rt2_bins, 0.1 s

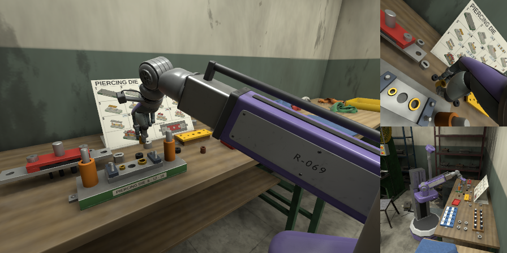R 316 573 105, 0 0 -100, 74 68 0, 15, tips 15 33 122, 23 62 123, 6 63 123, -8 30 73, -18 31 65. Base. Camera -184 339 323, 93 14 -33, 15 -99 0

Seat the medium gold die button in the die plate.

0 129 128 128 128 128 128 255 128 128 128 128 128 128 128 128 128 128 128 128 128 128 128 124 128 128
